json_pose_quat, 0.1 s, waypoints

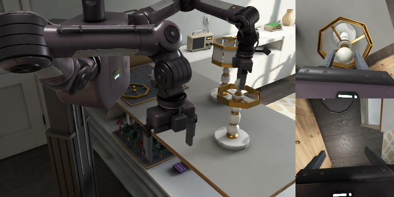R 383 -278 1121, 0 0 -100, 69 72 0, 110. L 540 333 1042, 0 0 -100, 23 -97 0, 54. Base. Camera 519 -871 1594, -27 83 -48, 95 31 -1
{"right": {"position": [0.383, -0.278, 1.121], "rotation": [0.002, -0.374, -0.927, 0.000], "gripper": 0.110}, "left": {"position": [0.540, 0.333, 1.042], "rotation": [0.002, 0.993, 0.115, 0.000], "gripper": 0.054}, "base": [0.000, 0.000, 0.000]}

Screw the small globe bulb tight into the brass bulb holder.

{"right": {"position": [0.383, -0.278, 1.120]}, "left": {"position": [0.539, 0.334, 1.041], "rotation": [0.002, 0.855, 0.518, 0.000]}, "base": [0.000, 0.000, -0.001]}
